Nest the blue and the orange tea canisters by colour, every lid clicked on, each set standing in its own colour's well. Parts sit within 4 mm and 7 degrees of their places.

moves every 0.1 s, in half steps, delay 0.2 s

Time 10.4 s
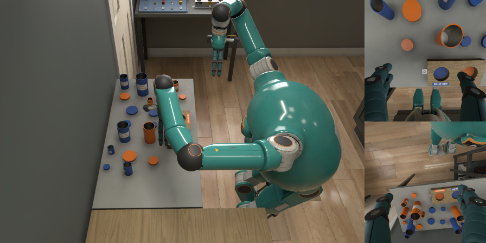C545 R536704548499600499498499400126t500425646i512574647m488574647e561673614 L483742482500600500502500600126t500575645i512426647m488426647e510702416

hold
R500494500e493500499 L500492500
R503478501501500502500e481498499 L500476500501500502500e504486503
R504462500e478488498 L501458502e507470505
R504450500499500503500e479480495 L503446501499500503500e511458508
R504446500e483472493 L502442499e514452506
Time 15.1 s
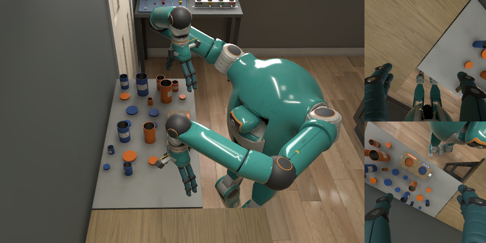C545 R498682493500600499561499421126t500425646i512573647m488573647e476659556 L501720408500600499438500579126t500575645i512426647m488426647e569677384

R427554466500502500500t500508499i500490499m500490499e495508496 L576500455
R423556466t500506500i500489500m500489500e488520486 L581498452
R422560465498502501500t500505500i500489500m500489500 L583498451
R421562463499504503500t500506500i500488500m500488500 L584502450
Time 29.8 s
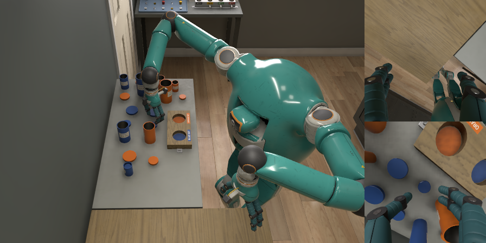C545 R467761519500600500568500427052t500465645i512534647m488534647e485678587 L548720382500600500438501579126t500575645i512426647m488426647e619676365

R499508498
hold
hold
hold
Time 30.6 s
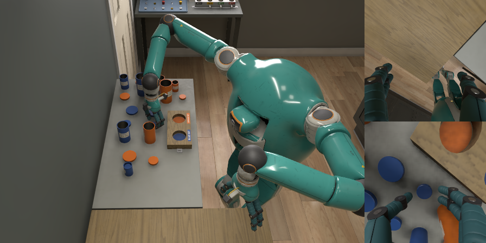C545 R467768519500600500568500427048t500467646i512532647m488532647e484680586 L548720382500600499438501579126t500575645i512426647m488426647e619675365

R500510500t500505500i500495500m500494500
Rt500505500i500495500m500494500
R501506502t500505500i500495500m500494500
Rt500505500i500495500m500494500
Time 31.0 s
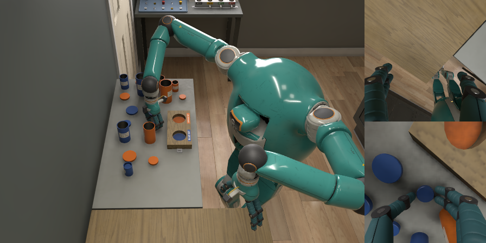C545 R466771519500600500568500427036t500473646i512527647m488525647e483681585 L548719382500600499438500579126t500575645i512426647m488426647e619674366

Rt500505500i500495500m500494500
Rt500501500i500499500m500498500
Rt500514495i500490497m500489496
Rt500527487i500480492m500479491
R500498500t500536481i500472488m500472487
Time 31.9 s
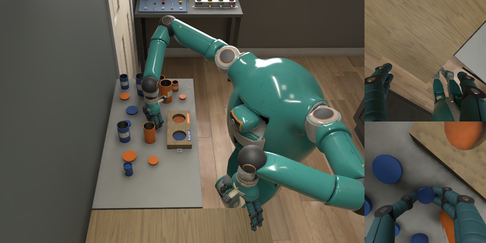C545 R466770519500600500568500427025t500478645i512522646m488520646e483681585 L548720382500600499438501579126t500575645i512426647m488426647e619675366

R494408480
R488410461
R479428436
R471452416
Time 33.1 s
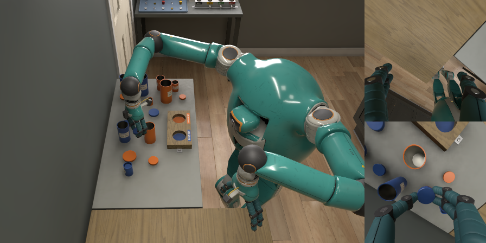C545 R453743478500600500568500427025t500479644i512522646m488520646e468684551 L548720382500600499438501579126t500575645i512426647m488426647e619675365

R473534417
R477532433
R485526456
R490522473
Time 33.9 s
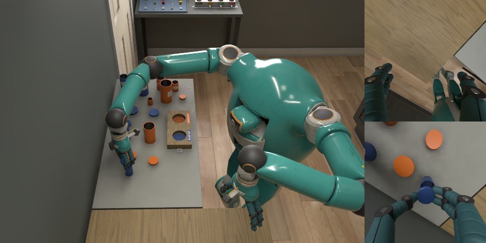C545 R444754451500600500568500427025t500479644i512522646m488520646e469693521 L548720382500600499438501579126t500575645i512426647m488426647e619675365

hold
hold
R505508502
R511516503
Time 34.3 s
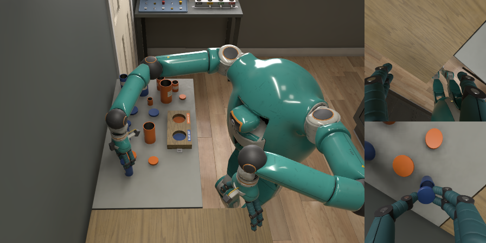C545 R444754450500600500568500427025t500479644i512522646m488520646e469693521 L548720382500600499438501579126t500575645i512426647m488426647e619675365

R511518503e498502505
R506516503e499500503
R503516501e498504501
R500518500
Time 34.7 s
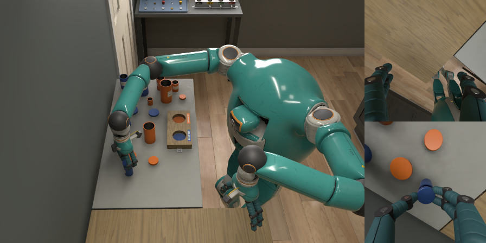C545 R446757451500600500568500427025t500479644i512522646m488520646e468694522 L548720382500600500438501579126t500575645i512426647m488426647e619675365

R500518500
R500518500
R500526500
R498530501
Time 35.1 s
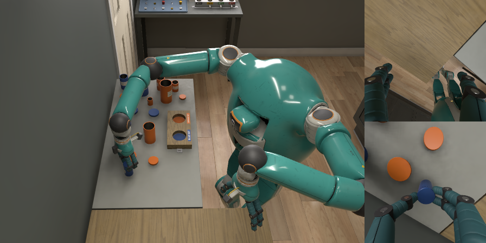C545 R446760451500600500568500427025t500479644i512522646m488520646e468695522 L549720382500600499438501579126t500575645i512426647m488426647e619675365

R499530503
R499530503
hold
hold
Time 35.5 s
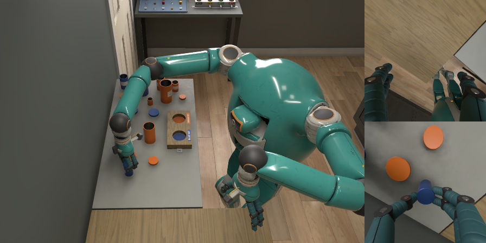C545 R446760451500600499568499427025t500478644i512521645m488519646e468695522 L549720382500600500438500579126t500575645i512426647m488426647e619676365

R499512503t500531485i500476491m500476491
R499494503t500526489i500480493m500480493
R498468508t500523491i500483495m500483494
R496440518t500520493i500484495m500484495
R493422538t500518493i500485495m500485495
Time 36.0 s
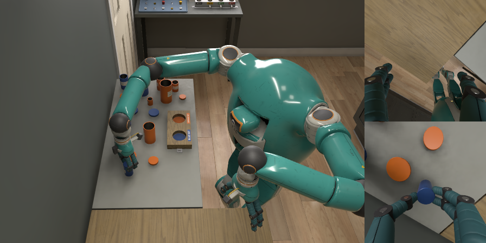C545 R447760451500600500568500427025t500478644i512521646m488520646e468695522 L548720382501600500438501579126t500575645i512426647m488426647e619676365

R491424559t500517494i500486495m500486495
R486432576t500516495i500487496m500487496e498458569
R484444584e501462574
R483454591t500515495i500488496m500488496
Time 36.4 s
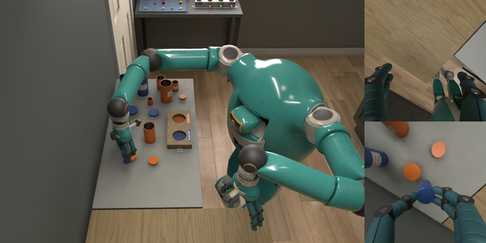C545 R445745459499600500568500427026t500478645i512522646m488520646e467688531 L549719382500600499438500579126t500575645i512426647m488426647e619675365

R484462593
R483466595
R482474598
R483478600
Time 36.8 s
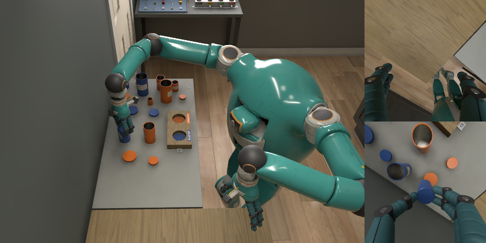C545 R441733481499600500568500427027t500477645i512522646m488520646e469680553 L548720382500600499438500579126t500575645i512426647m488426647e619676365

R481482601t500515495i500489496m500489496
R481484601
R481488601
R481490601i500489497e538478562
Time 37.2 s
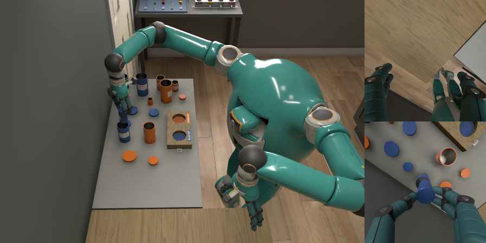C545 R437729500499600500568500427027t500477645i512522646m488520646e473678566 L548720382500600499438500579126t500575645i512426647m488426647e619676365

R481492601
R481494601
R481498603501500497500
R481498601
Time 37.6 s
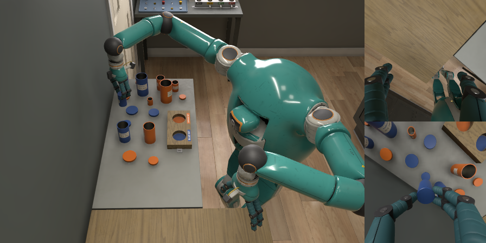C545 R433726523499600500568500427027t500477645i512522646m488520646e481674580 L548719382500600499438500579126t500575645i512426647m488426647e619675365

R481500601
R481504601
R481506601
R481510601
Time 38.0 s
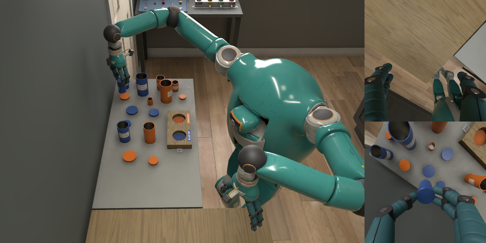C545 R429726545500600500568500427027t500477645i512522646m488520646e489671589 L548720382500600500438500579126t500575645i512426647m488426647e619675365

R481512601
R481518601
R482522598
R485526583
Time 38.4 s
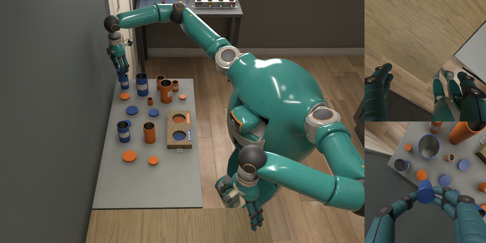C545 R425728568500600500568500427027t500477645i512522646m488520646e494670594 L548720382500600499438500579126t500575645i512426647m488426647e619675365

R489530567
R492528540
R495522521
R498516510
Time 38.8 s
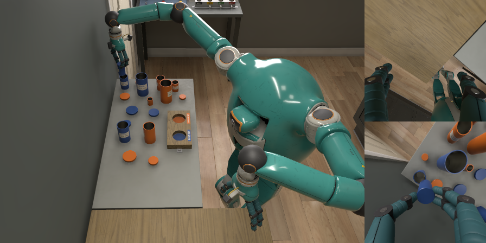C545 R421734588500600500568500427027t500477645i512522646m488520646e495671595 L548720382500600499438501579126t500575645i512426647m488426647e619675365

R499510503
hold
hold
hold
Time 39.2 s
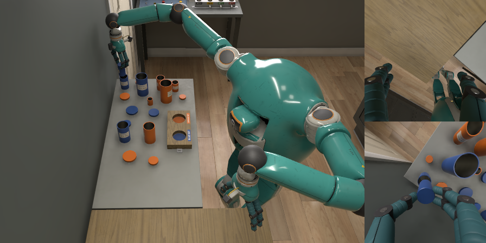C545 R421737589500600500568500427027t500477645i512522646m488520646e495671595 L548720382500600499438501579126t500575645i512426647m488426647e619675365

R503508505
R503514510
R503516510497500499500
R503516505
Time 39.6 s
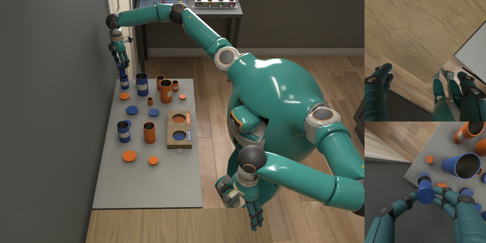C545 R421739590500600501568500427027t500477645i512522646m488520646e495671595 L548720382500600499438501579126t500575645i512426647m488426647e619675365

R501516502
R500514500
R500516500
R503520501
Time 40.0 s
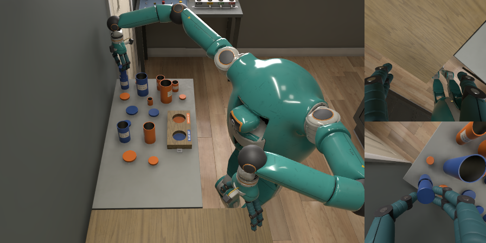C545 R421742591500600499568499427027t500477645i512522646m488520646e495672595 L548720382500600499438501579126t500575645i512426647m488426647e619675365

R502528499
R500534500
R500536500
R500530500
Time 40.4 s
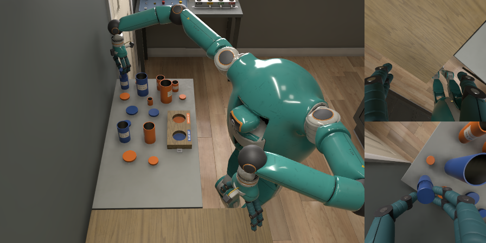C545 R422747591501600499568499427027t500477645i512522646m488520646e494673595 L548720382500600499438501579126t500575645i512426647m488426647e619675365

R500520500
R501512502
R500508500
hold
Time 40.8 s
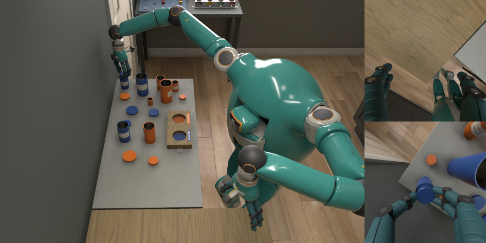C545 R421753591501600499568499427027t500477645i512522646m488520646e493674595 L548720382500600499438501579126t500575645i512426647m488426647e619675365

R500502500
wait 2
Rt500507498i500494499m500494499
Rt500501500i500499500m500499500
Rt500499500i500502500m500502500
Rt500498500i500503500m500503500
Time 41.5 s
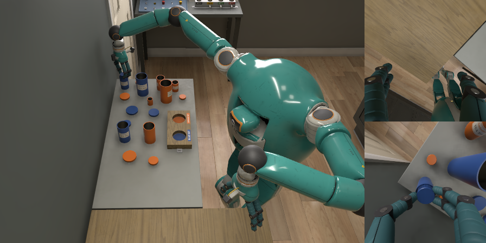C545 R422754591500600499568499427027t500477645i512522646m488520646e493674594 L548720382500600499438501579126t500575645i512426647m488426647e619675365

Rt500497500i500504500m500504500
Rt500495500i500506500m500507500
Ri500506500m500508500
R500502500i500503500m500507501
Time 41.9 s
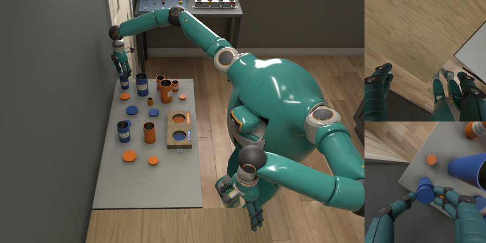C545 R421754591500600499568499427032t500474646i512524646m488523646e493674594 L548720382500600500438501579126t500575645i512426647m488426647e619675365

Rm500503500
Rm500500501
Rm500499500
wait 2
R501486493500498500500t500492500i500508500m500508500
R503470480t500490500i500509500m500509500
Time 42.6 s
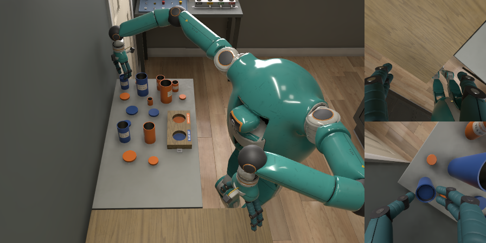C545 R421754591500600499568499427042t500470646i512529646m488529647e493675594 L548720382500600499438501579126t500575645i512426647m488426647e619675365

R508468455500498500500
R512476430500496500500t500496500
R514488413500494500500m500502500
R515498406500492500500
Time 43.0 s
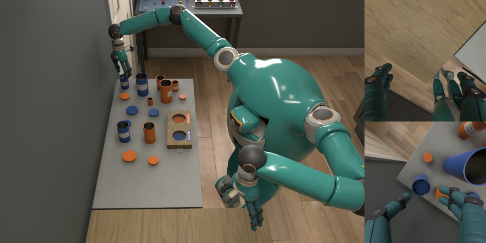C545 R422749586500600499569499428058t500462646i512536646m488536647e494673595 L548720382500600499438501579126t500575645i512426647m488426647e619675365

R516506403500492500500
R516512403500492500500
R516518403500494500500
R515522406500494500500e472512474
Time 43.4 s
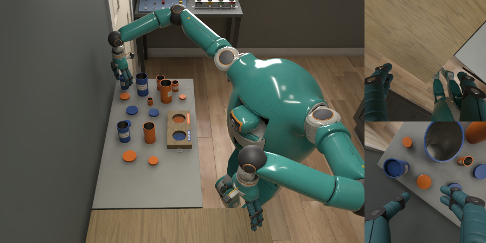C545 R426748563500600500574500432060t500461646i512538646m488538647e492673593 L548720382500600499438501579126t500575645i512426647m488426647e619675365

R515524406500492500500
R515526406500492500500
R516534407500494500500
R514538411500494500500
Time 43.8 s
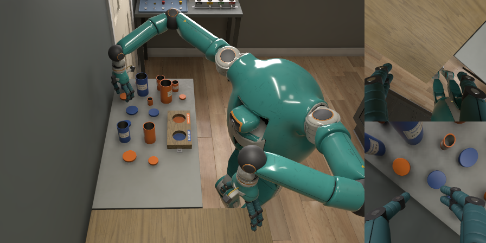C545 R429752545500600500577500436060t500461646i512538646m488538647e487676589 L548720382500600499438501579126t500575645i512426647m488426647e619676365

R512538425500494500500
R510538442
R506532465498498501500
R504524482
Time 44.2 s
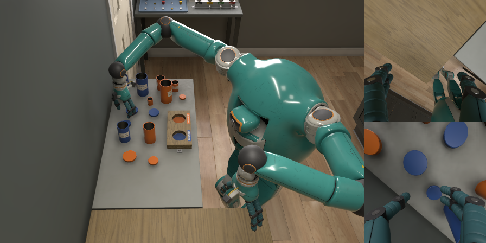C545 R432760526500600501580500440060t500461646i512538646m488538647e479681580 L548720382500600499438501579126t500575645i512426647m488426647e619675365

R502514495
R500508500
R500502500
hold
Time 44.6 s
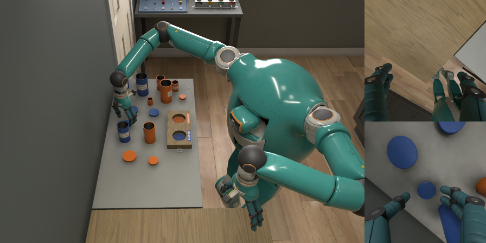C545 R433766521500600500580500440060t500461646i512538646m488538647e477685577 L548720382500600499438501579126t500575645i512426647m488426647e619675365

hold
R501514497t500505500i500495500m500495500
R503526496
R503526496t500505500m500495500
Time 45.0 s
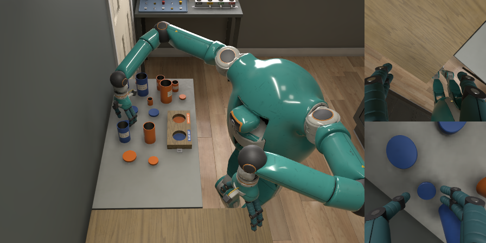C545 R434767520500600500580500440059t500461646i512537646m488538647e477685577 L548720382500600499438501579126t500575645i512426647m488426647e619675365

R502518499t500505500i500495500m500495500
R500510500t500505500i500495500m500495500
R500504500t500505500i500495500m500495500
Rt500506500i500495500m500495500
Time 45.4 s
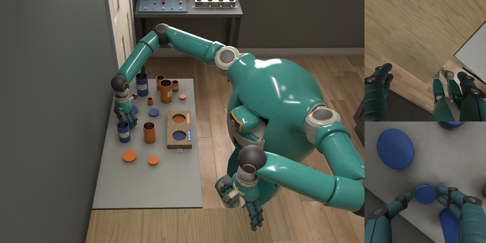C545 R434771520500600500580500440048t500467646i512532646m488532647e476687576 L548720382500600499438501579126t500575645i512426647m488426647e619676365

Rt500506500i500495500m500495500
Rt500506500i500495500m500495500
Rt500500499i500501500m500498500
Rt500514495i500490497m500490497
Rt500527489i500480494m500480493
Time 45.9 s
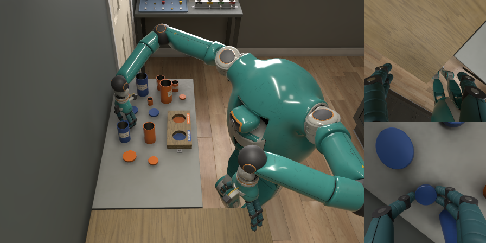C545 R434771520500600500580500440038t500472646i512528647m488527647e476687576 L548720382500600499438501579126t500575645i512426647m488426647e619675365

R499498503t500536482i500472489m500472489
R498486508t500535483
R497474520i500472490
R492464540500502500500t500533484m500472489
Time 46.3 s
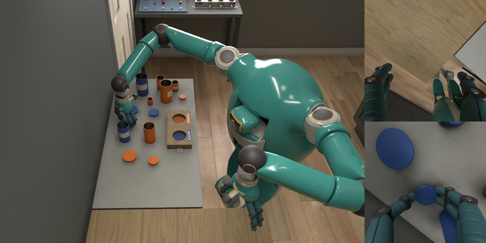C545 R434771520500600500580500440034t500475645i512527646m488526646e476687576 L548720382500600499438501579126t500575645i512426647m488426647e619676365

R489460560500504500500
R485460578500506500500
R485464585501508497500
R484466588501508497500
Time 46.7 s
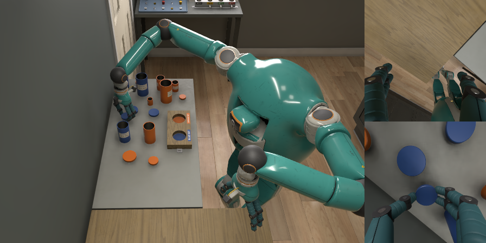C545 R432764529499600500579500439034t500475644i512527646m488526646e480682581 L548720382500600500438501579126t500575645i512426647m488426647e619675365

R484468588500506500500
R483472586500506500500
R483474591500506500500
R483476591500506500500
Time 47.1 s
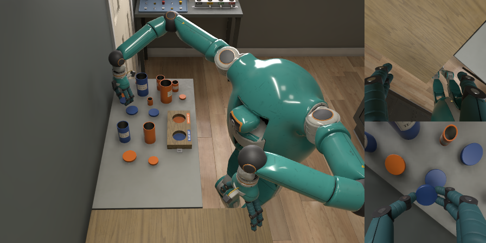C545 R429757547500600500576500435034t500475644i512527646m488526646e487677589 L548720382500600500438500579126t500575645i512426647m488426647e619675365

R483478591502506499500
R483480591502508499500
R483482591501508502500
R485488578501506502500
